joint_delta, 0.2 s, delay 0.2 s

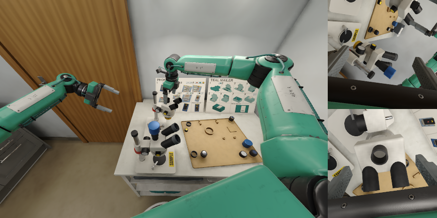R joints 104 40 -104 90 -80 83 4, 652 -228 284, 3 2 -100, 70 -71 0, 110. L joints 81 37 -78 76 -41 77 -151, 646 96 326, -29 -81 -50, 9 -55 83, 110. Torso joints 714. Base. Camera 137 -25 691, 70 -22 -68, -30 -95 0

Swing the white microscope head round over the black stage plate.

R492500497504493492505500 L500500500499500500500500 B500500500
